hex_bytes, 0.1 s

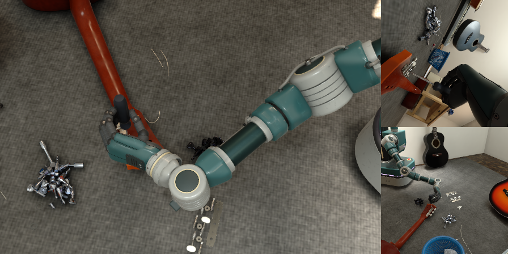R -72 848 457, -17 19 97, -98 2 -18, 18, tips 3 28 123, 20 60 125, 3 63 126, -13 64 123, -27 63 109. Camera 1004, 7 88 46, 100 -8 0

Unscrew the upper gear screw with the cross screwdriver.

8027FA7FD6BC803802F75800800800800800800800800800800800800800800800
